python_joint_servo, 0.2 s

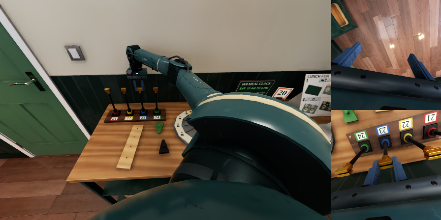R joints 89 43 -80 39 -97 95 -135, 587 -470 221, 1 1 -100, 77 64 1, 30. L joints -30 79 54 122 94 -115 32, 291 438 285, 0 0 -100, -12 99 0, 110. Torso joints 432. Base. Head -53 40. Camera 81 -68 570, 46 -61 -64, -80 -60 0
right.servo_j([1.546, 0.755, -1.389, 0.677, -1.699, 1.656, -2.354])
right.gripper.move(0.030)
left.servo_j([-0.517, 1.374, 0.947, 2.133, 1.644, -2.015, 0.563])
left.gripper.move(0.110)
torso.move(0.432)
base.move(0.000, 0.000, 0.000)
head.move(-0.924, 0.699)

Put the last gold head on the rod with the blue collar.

right.servo_j([1.545, 0.753, -1.389, 0.675, -1.699, 1.655, -2.356])
right.gripper.move(0.016)
left.servo_j([-0.517, 1.375, 0.946, 2.133, 1.645, -2.014, 0.563])
